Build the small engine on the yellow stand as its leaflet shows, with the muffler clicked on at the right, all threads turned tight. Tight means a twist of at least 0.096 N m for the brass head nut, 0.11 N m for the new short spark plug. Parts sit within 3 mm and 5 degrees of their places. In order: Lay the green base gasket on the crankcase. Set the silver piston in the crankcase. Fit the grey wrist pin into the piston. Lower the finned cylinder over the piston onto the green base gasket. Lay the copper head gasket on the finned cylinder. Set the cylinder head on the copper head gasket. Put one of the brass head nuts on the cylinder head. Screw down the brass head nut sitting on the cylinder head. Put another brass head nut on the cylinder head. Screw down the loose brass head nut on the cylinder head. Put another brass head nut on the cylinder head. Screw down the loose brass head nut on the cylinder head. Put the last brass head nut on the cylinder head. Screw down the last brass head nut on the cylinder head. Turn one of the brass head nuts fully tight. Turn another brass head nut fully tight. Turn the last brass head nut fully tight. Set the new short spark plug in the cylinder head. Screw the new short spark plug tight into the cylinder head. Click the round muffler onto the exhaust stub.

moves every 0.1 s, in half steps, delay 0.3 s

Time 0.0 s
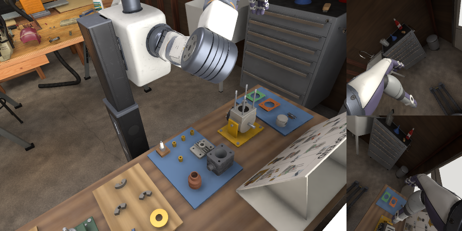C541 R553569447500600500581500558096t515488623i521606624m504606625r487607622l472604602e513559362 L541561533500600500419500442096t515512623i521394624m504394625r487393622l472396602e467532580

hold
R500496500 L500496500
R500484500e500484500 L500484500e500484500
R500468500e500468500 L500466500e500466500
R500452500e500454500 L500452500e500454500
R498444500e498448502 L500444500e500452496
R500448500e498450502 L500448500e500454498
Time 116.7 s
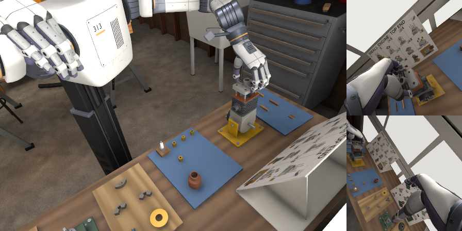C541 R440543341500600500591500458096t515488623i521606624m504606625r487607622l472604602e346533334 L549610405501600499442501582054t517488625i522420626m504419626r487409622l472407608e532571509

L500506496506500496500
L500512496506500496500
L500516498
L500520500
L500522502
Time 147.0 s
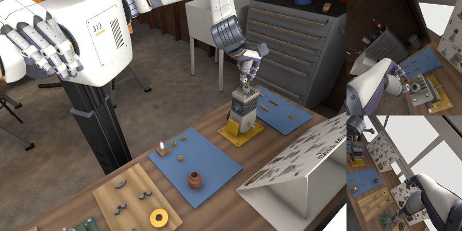C541 R440543341500600500591500458096t515488623i521606624m504606625r487607622l472604602e346533334 L553612413500600500422500437005t515467624i515438625m507456575r490460566l478460559e531545478

L502500500500550500500t500495498i501508498m500500498r500499499l501500499e503484540
L502500500498588500500t501490496i502513496m500500497r500500497l501500497
L500500502498610500500t501488495i503514495m500500497e505486596
L500500504500614500500t501487496m500500497r500500497l501500498
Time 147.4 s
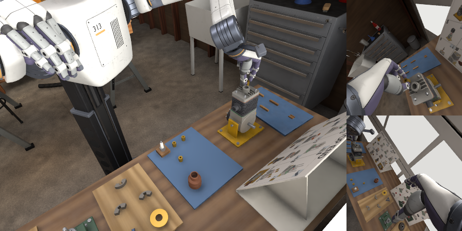C541 R440543341500600500591500458096t515488623i521606624m504606625r487607622l472604602e346533334 L553612413500600500417500445003t516465624i515437626m507456575r490460566l478460559e531544481

L500498504500616500500t499488496i501510497m500500497r500500497l501499498e497502606
L502498502498614500500m500500497l500500498
L504498502498606500500m500500497r500500497l500500498e490506582
L504500502498594500500e490502558
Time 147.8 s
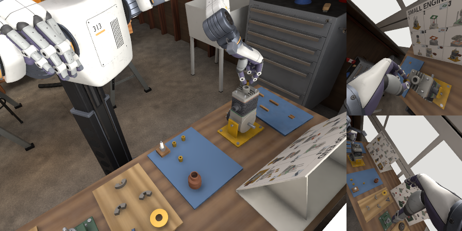C541 R440543341500600500591500458096t515488623i521606624m504606625r487607622l472604602e346533334 L553612413499600501404499527000t517463624i517441624m507456570r490460562l479460556e531542500

L504500502498584500500m500500497r500499497l500499498
L506498500498578500500
L506498500498574500500m500500497r500499498l500499498
L506498500498566500500
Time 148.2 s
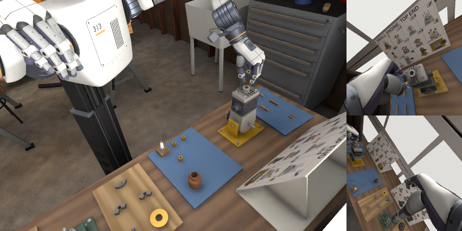C541 R440543342500600500591500458096t515488623i521606624m504606625r487607622l472604602e346533334 L552612413500600501443499582000t517464624i516442625m507456567r490460559l479460553e530544513

L506498498498540500500m500499498r500499499l500499499
L506498498498516502500
hold
Lt497487496m500500499r499499499
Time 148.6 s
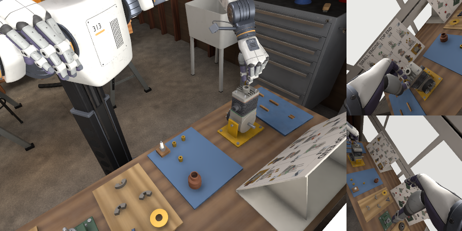C541 R440543342500600500591500458096t515488623i521606624m504606625r487607622l472604602e346533334 L552612413500600500483500599000t518464624i516442625m507455564r490459557l478459551e530549515

L506498498500498500500t498491497i501507498
L506498498500494500500t499497499i500502499m500500501r501500500
L506496500500486500500t500501500i500499500m500500501r501501501
L506494500500462500500t500502500i500497500
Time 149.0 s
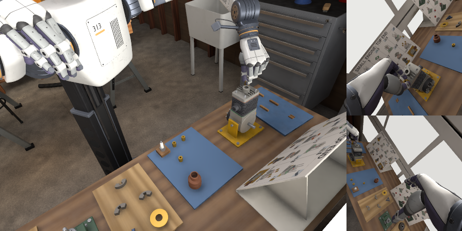C541 R440543342500600500591500458096t515488623i521606624m504606625r487607622l472604602e346533334 L552612413500600500485500599001t518464624i516442625m507455563r490458556l478458551e530550516

L504492500500438500500e496472496
L500494500500426500500e498476486
L498496498500420500500
L500496498500412500500t498502500i499499500m500502503r499500503l500500502
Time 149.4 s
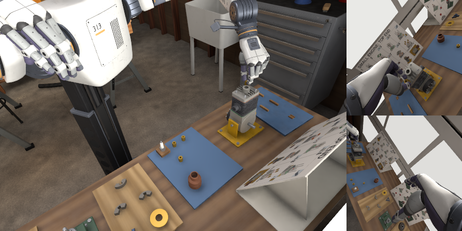C541 R440543341500600500591500458096t515488623i521606624m504606625r487607622l472604602e346533334 L553611413500600500461500592005t518467624i516439625m507455564r491459557l478458551e530546516

L502496498500404500500m500502504r499500504l501502505
L502498498500396500500t498502500i500498500m500503505r500501503l500501503e506478420
L500500498500386500500t499502500m499500506r500500504l501503504
L500502498502382500500t499501500m499499505r500499504
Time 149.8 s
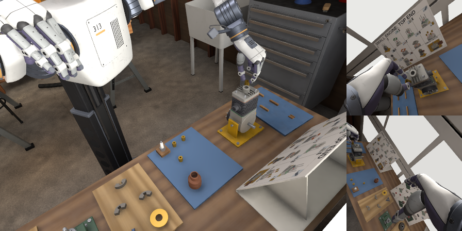C541 R440543342500600500591500458096t515488623i521606624m504606625r487607622l472604602e346533334 L553610413500600500416500554006t517468624i515438625m507457566r490459559l478459553e530543509

L500504498502384502500r500499503l500501504e499504390
L500506498502384502500m500500502r500500502l500500502
L498508500502404500500m500500502
L496508502502446500500r500501501l500500501
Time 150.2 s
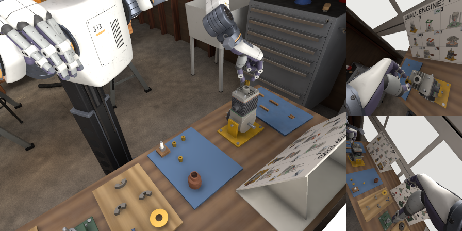C541 R440543341500600500591500458096t515488623i521606624m504606625r487607622l472604602e346533334 L553610413500600499401500486008t516470624i516436625m506457572r490459564l479462557e531541488

L498502502r500501501
hold
hold
hold
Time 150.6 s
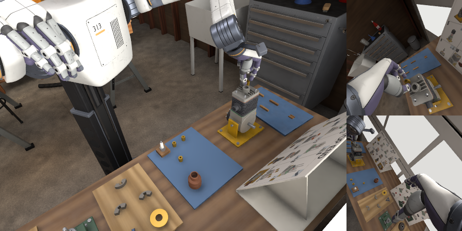C541 R440543341500600500591500458096t515488623i521606624m504606625r487607622l472604602e346533334 L553611413501600500423500437008t516470624i516436625m506457574r490460566l478461559e530544478

L500504498t500496500i500502500
L500506498500502502500
hold
L500500500500504500500t500496500i500503500
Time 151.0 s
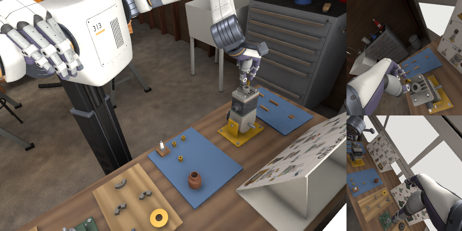C541 R440543341500600500591500458096t515488623i521606624m504606625r487607622l472604602e346533334 L553611413500600500422500437007t516469624i516437625m506457574r490460566l478461560e530544478

L500500500500506500500t500501500
L500500500500516500500t499500500i499499500e500490510
L500502500500550500500t500495499i500503499m500500499r500500499l501499499
L500500500500588500500t500490497i501508497m500500497r500500497l501500497e506484572
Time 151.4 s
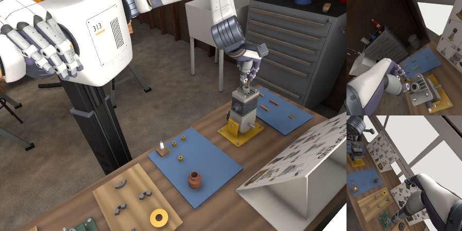C541 R440543342500600500591500458096t515488623i521606624m504606625r487607622l472604602e346533334 L553612413500600500421500439004t516466624i516438625m506457574r490460566l478461560e531544478

L500500502500610500500t501487496i502512496l501500497
L500498504498614500500t501487495i502512496m500500497r500500497l501500497e501492604
L502498502498616500500t500488496m500500497r500500497l501500497
L502498502498614500500m500500497r500500497
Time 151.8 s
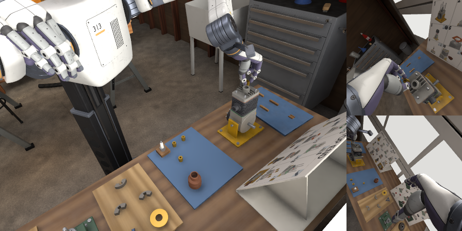C541 R440543341500600500591500458096t515488623i521606624m504606625r487607622l472604602e346533334 L553612413499600501401500487001t516464624i516440624m506457572r490460563l479461557e531542490

L502498500498604500500m500500497r500500497l500500498e492510580
L504500500498594500500m500500497r500500497l500500498e491500554
L504498500498586500500
L504498500498580500500m500500497r499499498l500499498
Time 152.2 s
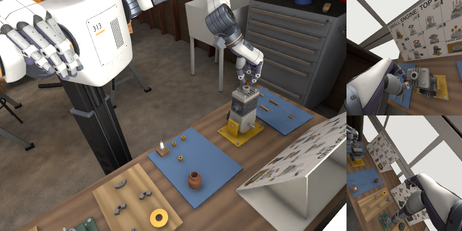C541 R440543341500600500591500458096t515488623i521606624m504606625r487607622l472604602e346533334 L553612413500600501416499554001t517464624i516440624m506456569r491460560l480461554e531543509

L504498498498574500500
L504498498498564502500
L504498498498540502500m500499498r500498499l500499499
hold
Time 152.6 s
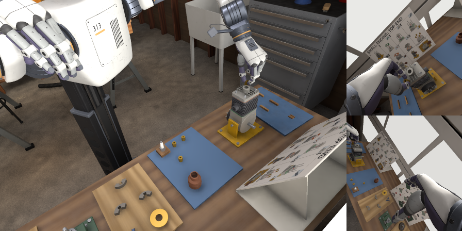C541 R440543342500600500591500458096t515488623i521606624m504606625r487607622l472604602e346533334 L553612413500600501467499594001t517465624i516441624m506456565r490460557l479460552e530546515

hold
Lt498488496i502509497l500499500
L504496498500496500500t499494498i501505499
L504496498500488500500t500501500i499500500l500501500
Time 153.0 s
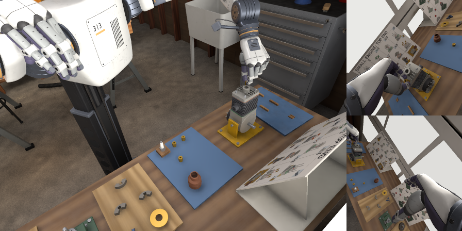C541 R440543342500600500591500458096t515488623i521606624m504606625r487607622l472604602e346533334 L553612413500600500484500599002t517465624i516441624m506455563r490458556l478459551e530549515

L504494498500464500500t500502500i499498500l500501500
L502492498500440500500
L498492498500426500500e498476488
L498494498500420500500i500501500e503486476
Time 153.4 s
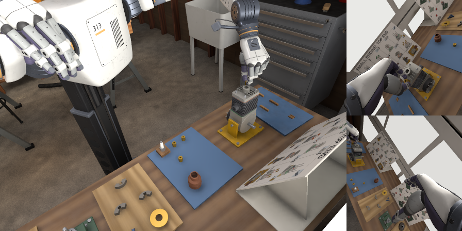C541 R440543342500600500591500458096t515488623i521606624m504606625r487607622l472604602e346533334 L553612413500600500474500596005t517467624i516440625m506455563r490458556l478459551e530547515

L500496498500414500500t500502500i500501500m500500502r500501501l501500501
L502498498500406500500t499502500i500499500r500501504l501502503
L502500498500394500500t499503500m500501507l501501505e506480422
L500500498500386500500t499501500i500498500m500501504r500501507l500501503
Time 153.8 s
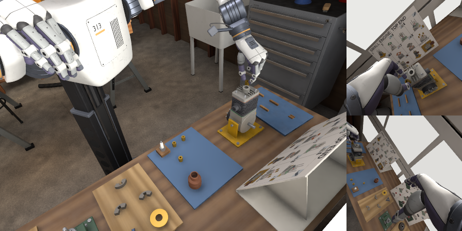C541 R440543342500600500591500458096t515488623i521606624m504606625r487607622l472604602e346533334 L553610413500600500433500574005t517467624i516439625m506455563r490458556l478459551e530543511

L500500498502384500500t499501500i500499501m500502505r500501505l500500502e501488394
L500504500502384500500m500501504r500501504l500500502
L500506500502382500500r500500502e493508394
L498508500502400500500t499500500m500500502l500500502
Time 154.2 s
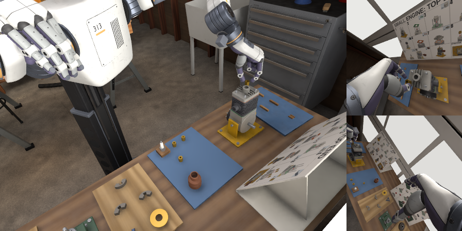C541 R440543342500600500591500458096t515488623i521606624m504606625r487607622l472604602e346533334 L553610413500600499400500509008t516470624i516437625m507457568r490460563l478461555e531540494

L498504500502442500500i499500500m500499502
Ll501500502
hold
Lm500499501
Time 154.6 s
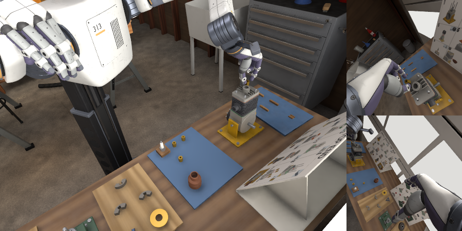C541 R440543341500600500591500458096t515488623i521606624m504606625r487607622l472604602e346533334 L553611413501600500422500438008t515470624i515437626m507458573r490460566l478461558e530543478

hold
Lt500497500i501505500
L500504500t500496500i501506500
L500506500500502502500t500496500i501507500
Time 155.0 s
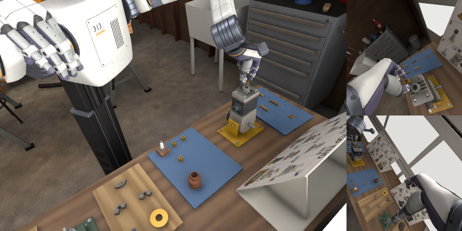C541 R440543342500600500591500458096t515488623i521606624m504606625r487607622l472604602e346533334 L553611413500600500423500437009t515470624i515436626m507456574r490460566l479461559e530543477

Lt500496500i500502499
L498502500500504500500t500501500i500503499
L498502498500506500500t500496498i501509497m500500499
L500500498500510500500t501490497i503514496m500500497r500500497l500500498
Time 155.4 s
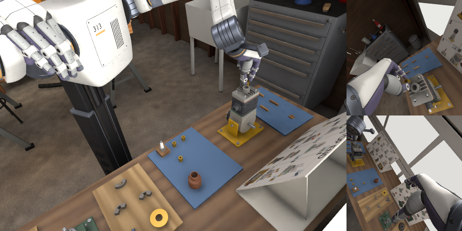C541 R440543341500600500591500458096t515488623i521606624m504606625r487607622l472604602e346533334 L553612413500600500422500437004t515467624i516440627m507456574r490460566l479461559e530543477

L500500498500542500500t501486496i503518494
L500500498500584500500m500500497r500500497l501500497e506484566
L498500500498610500500t502487496i502516494m500500497r500500497
L498500500498614500500m500500497r500500497l501499498e503494604
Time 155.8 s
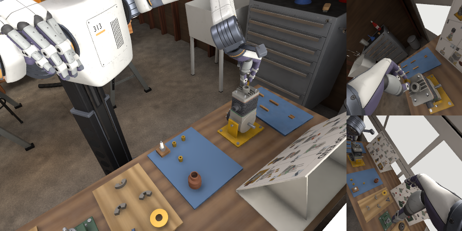C541 R440543342500600500591500458096t515488623i521606624m504606625r487607622l472604602e346533334 L553612413500600500418500442002t515466624i516441626m507456572r490460564l479461558e530543480

L500500500500614502500m500500497r500500497l500500498
L500500500500614502500m500500497r500500497l500500498e495512598
L500500500498606500500e492510584
L500500500498594500500t502487496m500500497r500499498l500499498e490500560
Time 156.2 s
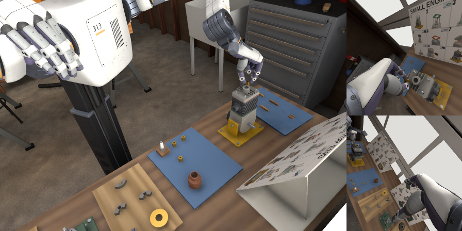C541 R440543342500600500591500458096t515488623i521606624m504606625r487607622l472604602e346534334 L553612413499600501403499524002t515466624i516442626m507456568r491460560l479460555e531541499

L500500500498586502500
L500500500498578502500m500500497r499499498
L502500500498574500500
L502500500498570500500m500499498r499499499l500499499
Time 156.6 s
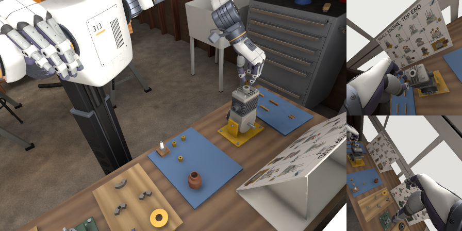C541 R440543342500600500591500458096t515488623i521606624m504606625r487607622l472604602e346533334 L553612413500600501441499581002t515466624i516442626m507456565r491459558l479460552e530542512

L500500500498548500500
hold
Lr500498499l500499499
hold
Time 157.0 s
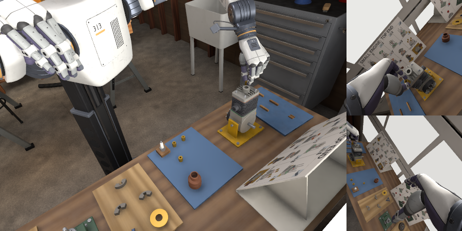C541 R440543342500600500591500458096t515488623i521606624m504606625r487607622l472604602e346533334 L553612413499600500480500598003t516466624i516443626m507455563r490459557l478459552e530549515

hold
hold
L502500500
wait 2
L502498502502498500500t501489496i502512496
L502496502502490500500t500496499i501504499
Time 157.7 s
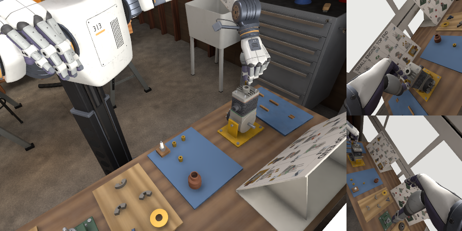C541 R440543341500600500591500458096t515488623i521606624m504606625r487607622l472604602e346533334 L553612413499600500484500599003t516466624i516443626m507455562r490457556l478458551e530549515

L500494502500466498500t500501500i500499500
L500492502500442498500t500503500i500497500
L498492502500430500500t500505500i499496500e496472490
L498496500500422500500t500503500e501482480
L500498498500414500500
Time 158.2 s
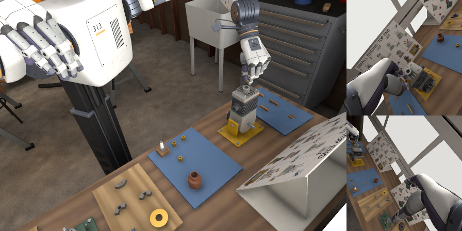C541 R440543341500600500591500458096t515488623i521606624m504606625r487607622l472604602e346533334 L553611414500600500463500593005t516468624i516440626m507455562r490457556l478458551e529545515

L502496496500406500500i500500499
L502498496500396500500i500499499m500500502r500501502l500501501e508482424
L500500498500390500500m500502507r500502506l501502505
L500502500502384500500m500503507r500502504l500502504e501486392
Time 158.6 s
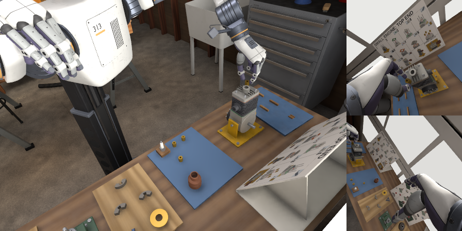C541 R440543342500600500591500458096t515488623i521606624m504606625r487607622l472604602e346533334 L553610414500600500422499563010t516471624i515437626m507455562r490457556l478458551e530542509

L498504500502382500500t499499500m499500505r500503504l501502505
L500506498502382500500m499499504r500502504l501501504
L498508500502396500500m499499505l501500504e492518408
L498508500502436502500m500501503l500500502e493512444
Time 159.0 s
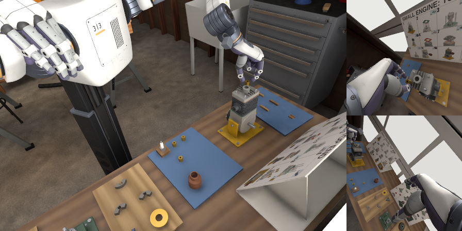C541 R440543342500600500591500458096t515488623i521606624m504606625r487607622l472604602e346533334 L554610414500600499402500480009t516471624i515436625m507457569r490460561l478460555e531539489

L498502500m500500502r500499502l500500501
Lm500500501
hold
hold
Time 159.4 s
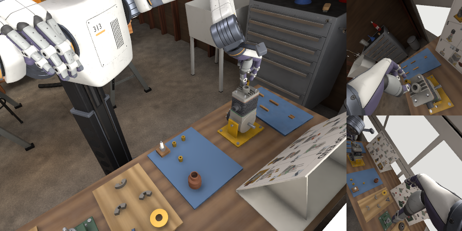C541 R440543341500600500591500458096t515488623i521606624m504606625r487607622l472604602e346533334 L553611413500600500423500437008t515470624i515436625m506457573r490461565l478461559e530542477

L500504500t500498500i500501500
L500504500500502500500t500495500i500504500
L500504500500504500500
Lt500496500i500504500
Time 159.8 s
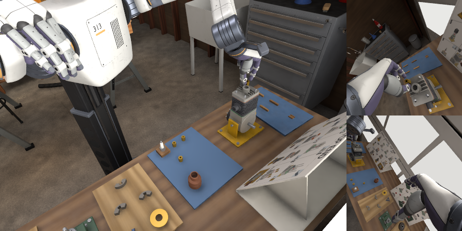C541 R440543341500600500591500458096t515488623i521606624m504606625r487607622l472604602e346533334 L553611413500600500422500437008t515470624i515436625m506457574r490460566l479461559e530542477

L498500500500506500500t500501500i501504500
L500500500500514500500t500497499i500503499
L500502500500550500500t500491497i501508497m500500498r500500498l500500499
L500502500500590500500t501486495i502513495m500500497r500500497l501500497e506484570
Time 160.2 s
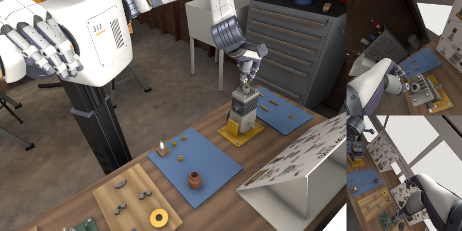C541 R440543342500600500591500458096t515488623i521606624m504606625r487607622l472604602e346534334 L553612413500600500421500439003t515466625i516439626m506457574r490460566l479461559e530542478

L500500502500612500500t502486495m500500497r500500497
L500498502500614500500m500500497r500500497l501499497
L502500500498616500500m500500497r500500497e499508606
L502500500498612502500m500500497r500500497l500500498
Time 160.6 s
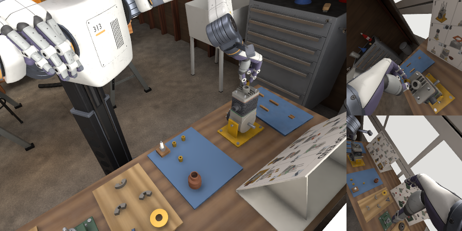C541 R440543341500600500591500458096t515488623i521606624m504606625r487607622l472604602e346534334 L553612413500600501403500478001t515465624i516441625m506456572r490460563l479461557e531540490

L502498500498600500500t501487496m500500497r500500497l500500498e492508576
L502500500498590500500e491500554
L500500500500584502500m500500497r500499498l500499498
L502500498500576502500
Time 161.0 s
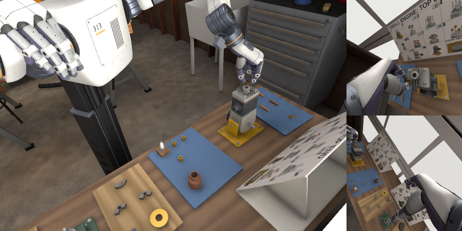C541 R440543342500600500591500458096t515488623i521606624m504606625r487607622l472604602e346534334 L553612413500600501416499555001t516465624i516441625m506456568r490460560l479460554e530542509

L502498498498574502500m500500497r500499498l500499498
L502498498496568500500
L502498500498544500500
Lm500499499r499498499l500499499
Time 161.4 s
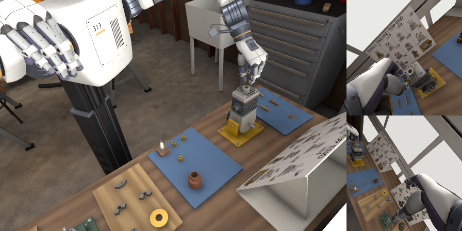C541 R440543341500600500591500458096t515488623i521606624m504606625r487607622l472604602e346533334 L553612413500600501459499591002t515465624i516441625m506456565r490459558l478459552e530545514

L500498498500504500500
hold
hold
L502498500500496500500t500489497i502509497
